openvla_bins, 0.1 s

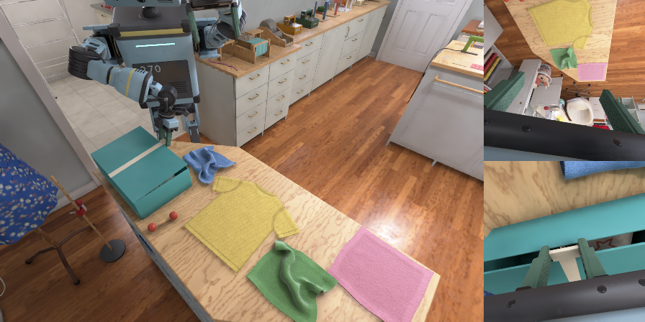R -340 -87 1056, -22 83 52, 72 50 -48, 40. L -70 -359 683, 19 94 29, 93 -27 27, 110. Base. Camera 818, 0 -71 -70

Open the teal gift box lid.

127 122 120 128 128 128 86 128 128 128 128 128 128 255 128 128 128
